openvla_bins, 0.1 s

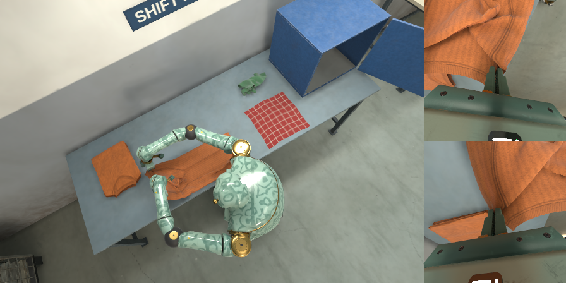R -400 169 1488, -10 50 86, 49 78 -39, 4. L -306 319 1412, -9 48 87, 49 78 -38, 4. Base. Camera 1547, -11 -38 -92

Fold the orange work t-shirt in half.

124 130 127 123 122 132 3 123 130 127 124 122 131 3 128 128 128
